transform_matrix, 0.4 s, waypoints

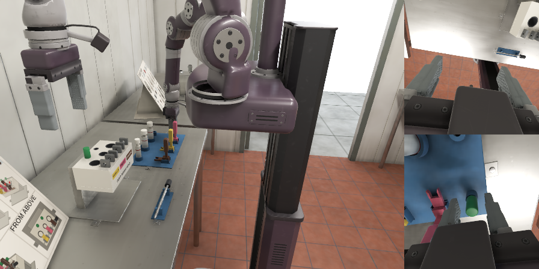R 314 -467 45, -1 1 -100, 0 -100 -1, 43. L 349 298 428, 0 -1 -100, 0 -100 1, 94. Base. Camera 31 756 624, 10 -89 -44, -99 -12 2
right matrix: 1.000 -0.001 -0.010 0.314 -0.001 -1.000 0.010 -0.467 -0.010 -0.010 -1.000 0.045; gripper: 0.043
left matrix: 1.000 -0.001 -0.002 0.349 -0.001 -1.000 -0.005 0.298 -0.002 0.005 -1.000 0.428; gripper: 0.094
base: 0.000 0.000 0.000

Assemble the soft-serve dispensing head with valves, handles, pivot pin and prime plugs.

right matrix: 1.000 -0.002 -0.007 0.313 -0.002 -1.000 0.009 -0.467 -0.007 -0.009 -1.000 0.045; gripper: 0.000
left matrix: 1.000 0.000 -0.002 0.349 0.000 -1.000 -0.007 0.298 -0.002 0.007 -1.000 0.427
